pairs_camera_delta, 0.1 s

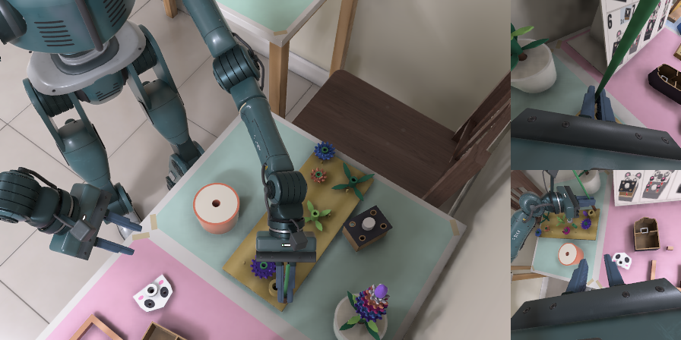R -215 117 872, 62 38 68, -27 93 -27, 30. L 57 239 979, 0 99 16, -100 -1 3, 6. Camera 1041, -2 -48 -88

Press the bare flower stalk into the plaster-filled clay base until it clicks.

L: position x=+0 y=+0 z=+0 rotation rx=+0.1 ry=+0.0 rz=+0.0 grip=-6
